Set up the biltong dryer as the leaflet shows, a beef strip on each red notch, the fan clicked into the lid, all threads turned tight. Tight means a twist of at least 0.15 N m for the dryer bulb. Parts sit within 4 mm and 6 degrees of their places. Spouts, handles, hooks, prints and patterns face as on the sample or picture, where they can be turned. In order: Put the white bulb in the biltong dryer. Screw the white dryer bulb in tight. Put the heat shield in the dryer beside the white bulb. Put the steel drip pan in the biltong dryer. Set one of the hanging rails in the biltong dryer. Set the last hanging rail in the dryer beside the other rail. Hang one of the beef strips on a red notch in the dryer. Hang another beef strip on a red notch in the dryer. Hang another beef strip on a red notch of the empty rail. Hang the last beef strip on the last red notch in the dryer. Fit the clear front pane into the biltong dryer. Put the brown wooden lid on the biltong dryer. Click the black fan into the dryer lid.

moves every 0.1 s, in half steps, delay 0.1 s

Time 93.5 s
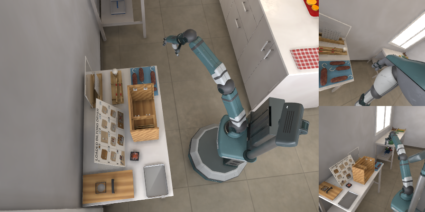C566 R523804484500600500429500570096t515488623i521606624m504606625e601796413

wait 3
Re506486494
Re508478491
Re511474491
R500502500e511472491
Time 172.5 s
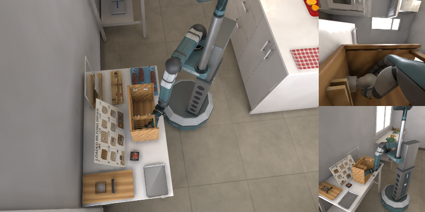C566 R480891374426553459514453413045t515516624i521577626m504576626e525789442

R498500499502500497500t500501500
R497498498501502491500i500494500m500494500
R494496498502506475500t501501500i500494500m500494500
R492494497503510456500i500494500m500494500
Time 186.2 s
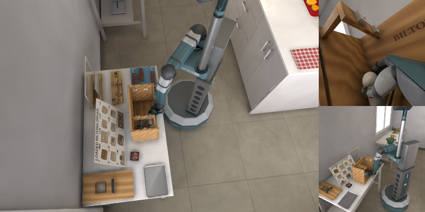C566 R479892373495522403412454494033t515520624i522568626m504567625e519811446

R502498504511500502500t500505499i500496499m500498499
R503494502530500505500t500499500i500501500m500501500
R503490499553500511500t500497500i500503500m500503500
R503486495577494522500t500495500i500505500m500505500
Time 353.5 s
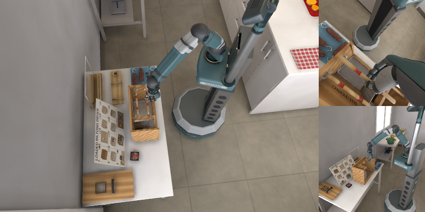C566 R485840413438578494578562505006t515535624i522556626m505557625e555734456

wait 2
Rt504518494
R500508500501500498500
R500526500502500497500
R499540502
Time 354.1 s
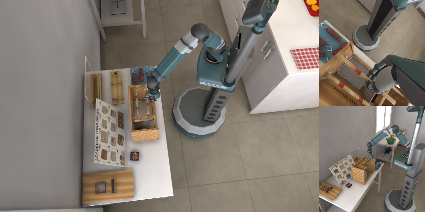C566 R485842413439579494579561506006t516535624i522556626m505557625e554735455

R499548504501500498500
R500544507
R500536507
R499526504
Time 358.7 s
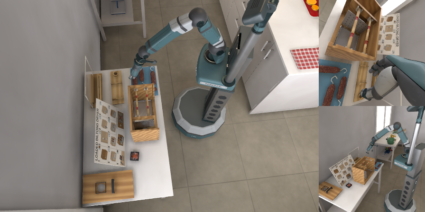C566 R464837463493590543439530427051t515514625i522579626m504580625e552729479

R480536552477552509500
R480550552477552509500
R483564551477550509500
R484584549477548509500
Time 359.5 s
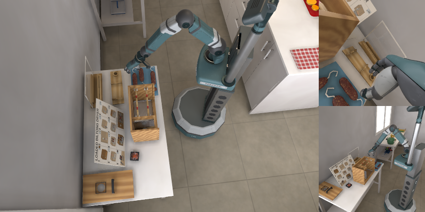C566 R457865480503599513403506479051t515514625i522579626m504580625e537741485

R498588525490520508500
R499562516492514504500
R500538512496508502500
R500518507
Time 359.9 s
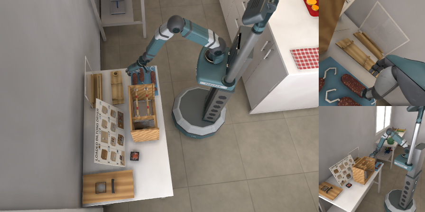C566 R456885485500600504400501495051t515514625i522579626m504580625e526755488

hold
R500500500500500500500
hold
R500502500
R500518500
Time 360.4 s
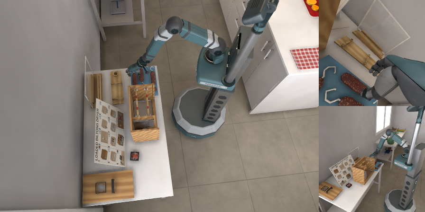C566 R456886486500600504400500496051t515514625i522579626m504580625e525755489

R497536501
R496554499499502502500
R497562501
R499556502
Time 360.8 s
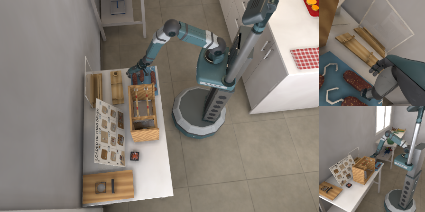C566 R456897486500600503400500497051t515514625i522579626m504580625e520764489

R499546502500500500500
R500534500
R500524500
R500512500
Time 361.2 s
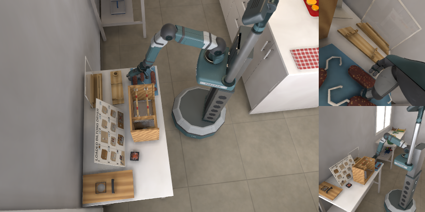C566 R455904486500600503400500497051t515514625i522579626m504580625e518769489

hold
hold
Rt500506500i500494500m500495500
hold
Ri500494500m500495500
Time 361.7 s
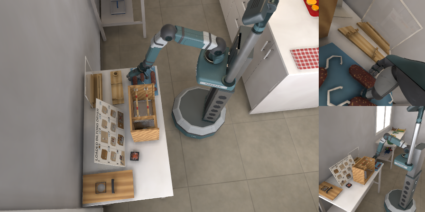C566 R456905486500600503400500497048t515514625i522577626m504578625e517771489

Rt500505500i500493500m500495500
Rt500505500i500493500m500495500
Rt500505500i500492500m500495500
Rt500501500i500492499m500495500
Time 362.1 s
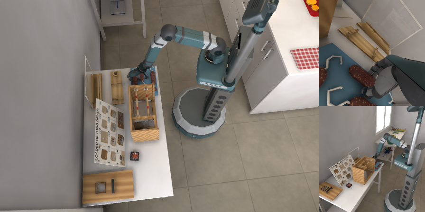C566 R455905486500600503400500497038t515519625i522571626m504572625e517771489

Rt500503499i499495498m500499499
Rt501509498i499493498m500498499
Rt501515497i499492498m500498499
Rt502516497m500497499
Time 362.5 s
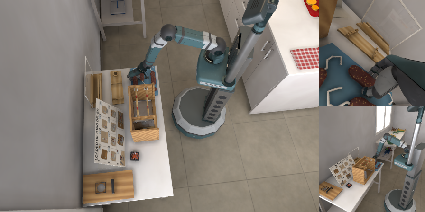C566 R455905486499600503400499497034t515519624i521568625m504570625e517771489

Ri500491498m500496499
Ri500490498
hold
hold
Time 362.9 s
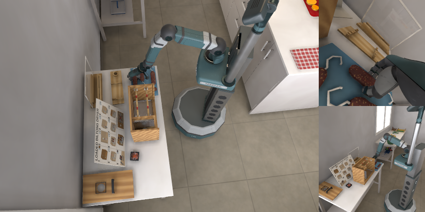C566 R455905486499600503400499497032t515521624i521567626m504569625e517771489

R502490501
R503472499
R500448500
R500436500
R502444501
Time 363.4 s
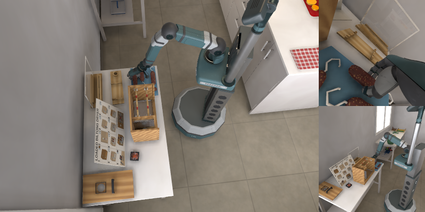C566 R456897486499600503400499497032t515521624i522567626m504569625e521763489

R500460500
R500478500
hold
hold
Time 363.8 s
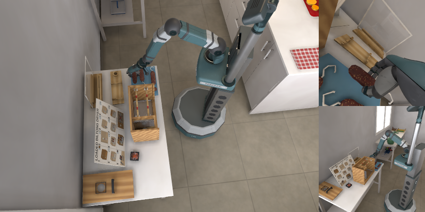C566 R456890486500600503400500497032t515521624i522567626m504569625e523758489

hold
hold
R500490500
R500480500
R500478500
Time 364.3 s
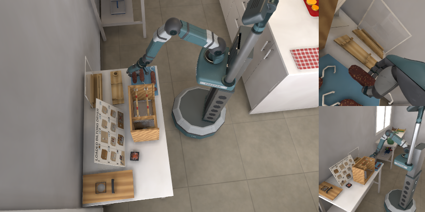C566 R456888486499600503400500497032t515521624i522567626m504569625e524757489

R500484500
R500490500
hold
hold
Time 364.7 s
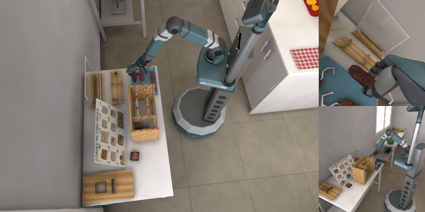C566 R456886486500600503400500497032t515521624i522567626m504569625e525755489

Rt500514497
B500500499
B500500491
B499500477
R499500502 B498500460
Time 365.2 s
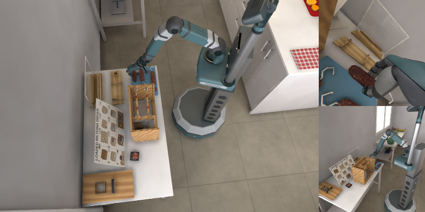C566 R456886488500600503400500498032t514521624i522567626m504570625e525755491

R499500504 B497500446
B497500436
B496500431
B496500430
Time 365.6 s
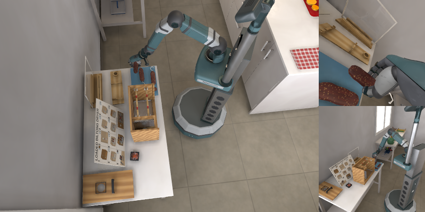C566 R460886514500600504401500515032t514521624i522567626m504570625e529755506

R502498501 B497500432
B497500438
B497500449
R499500497 B498500463
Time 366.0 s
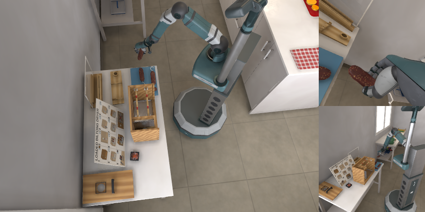C566 R468886540501600503405500532032t514521624i522567626m504570625e535755518

B499500479
Rt502514497 B498500492
R498500499 B493500494
R501498498 B484500489
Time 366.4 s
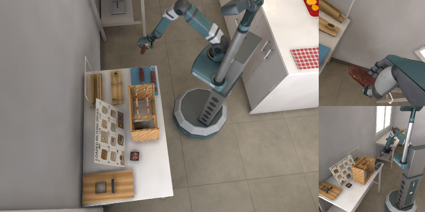C566 R474886550501600503408500539032t514521624i522567626m504570625e539755523

B474500481
R504496501 B466501473
B458501466
B451502462
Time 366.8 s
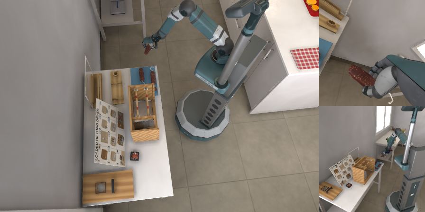C566 R488886552501600503411500545032t515521624i522567626m504570625e553755520

B444502458
R503498499 B439503453
B435503450
B432503448
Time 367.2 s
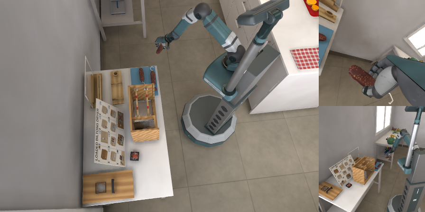C566 R516886552502600503417500556032t515521624i522567626m504570625e577755511

B430503448
B429504446
B429504446
B432504449
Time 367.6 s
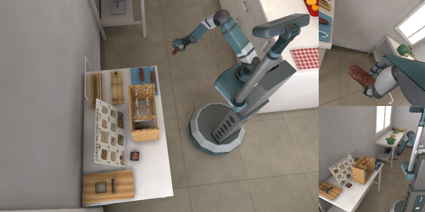C566 R551886546502600503427500569032t515521624i522567626m504570625e605755496

B435503452
B439503454
B444503458
B450502462
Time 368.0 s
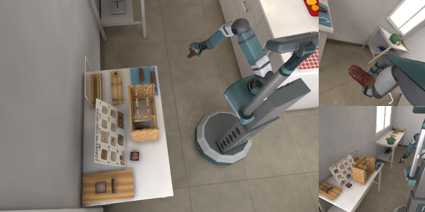C566 R578886537502600502437500578032t515521624i522567626m504570625e622755484

B457502469
B465501474
R499500502 B473501481
B482501488
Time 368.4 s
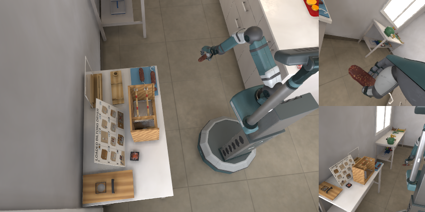C566 R598886528503600502445500584032t515521624i522567626m504570625e636755471

R497500501 B491501493
hold
hold
hold
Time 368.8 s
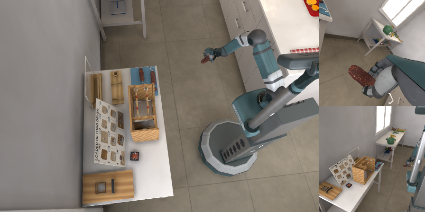C566 R602886525503600502447500585032t515521624i522567626m504570625e639755467

hold
hold
hold
hold
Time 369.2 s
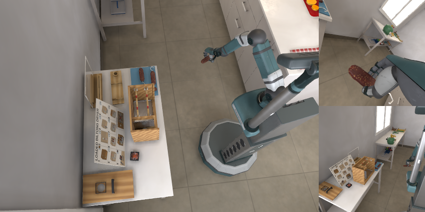C566 R602886526503600502447500585032t515521624i522567626m504570625e639755467

hold
R489500488504492498500 B500500500
R476500475509484497500
R459500456515474495500
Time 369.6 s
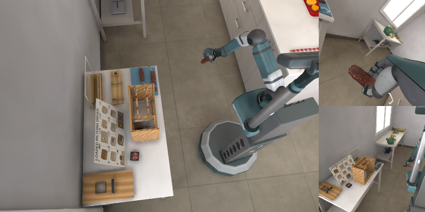C566 R600886523504600505442498582032t515521624i522567626m504570625e638755466

R446500440520466494500
R436500429523458494500
R431500423528456494500
R429500419529454495500
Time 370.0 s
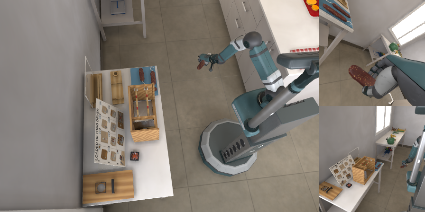C566 R589886512504598521424490564032t515521624i522567626m504570625e632754462

R427502418529454495500
R427502418529454495500
R426502416531454497500
R426502416533456498500
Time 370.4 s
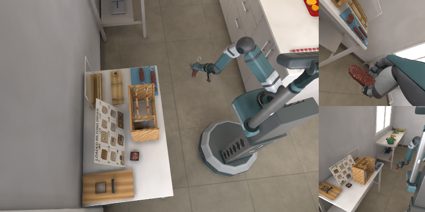C566 R574886496497590543407482531032t515521624i522567626m504570625e622756454

R428504417533456498500
R426504416533458500500
R426502416535458501500
R425504414537458503500
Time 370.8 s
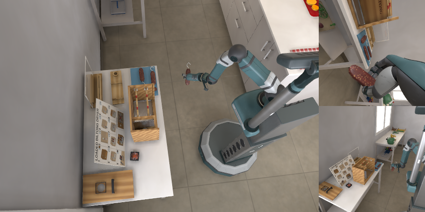C566 R558886480481577561402480495032t515521624i522567626m504570625e611761445

R425504414536460504500
R423504413537462505500
R422504411539462506500
R422506411539464509500
